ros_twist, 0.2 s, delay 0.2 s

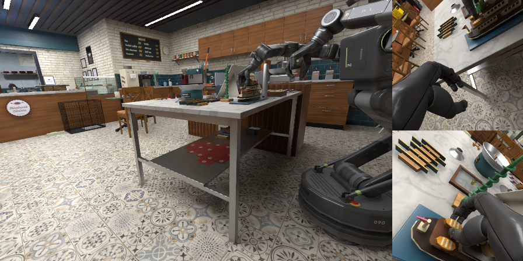R 685 -27 902, 5 4 -100, 86 -51 2, 12, tips 16 33 124, 25 60 125, 6 60 125, -10 43 56, -22 41 51. L 461 230 950, 0 -1 -100, -94 34 0, 25, tips 15 -27 125, 24 -67 125, 6 -67 125, -10 -41 66, -22 -39 59. Base. Camera 782 1122 934, 18 -95 -27, -98 -18 -4

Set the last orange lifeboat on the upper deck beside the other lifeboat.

right_twist: {linear: {x: -0.002, y: -0.002, z: -0.020}, angular: {x: 0.00, y: 0.00, z: 0.00}}
right_gripper: {position: 0.000}
right_thumb: {thumb_x: 0.000, thumb_y: 0.000, thumb_z: 0.000}
right_index: {index_x: 0.000, index_y: 0.000, index_z: 0.000}
right_middle: {middle_x: 0.000, middle_y: 0.000, middle_z: 0.000}
right_ring: {ring_x: 0.000, ring_y: 0.000, ring_z: 0.000}
right_little: {little_x: 0.000, little_y: 0.000, little_z: 0.000}
left_twist: {linear: {x: 0.000, y: 0.000, z: 0.000}, angular: {x: 0.00, y: 0.00, z: 0.00}}
left_gripper: {position: 0.025}
left_thumb: {thumb_x: 0.000, thumb_y: 0.000, thumb_z: 0.000}
left_index: {index_x: 0.000, index_y: 0.000, index_z: 0.000}
left_middle: {middle_x: 0.000, middle_y: 0.000, middle_z: 0.000}
left_ring: {ring_x: 0.000, ring_y: 0.000, ring_z: 0.000}
left_little: {little_x: 0.000, little_y: 0.000, little_z: 0.000}
cmd_vel: {linear: {x: 0.000, y: 0.000}, angular: {z: 0.00}}
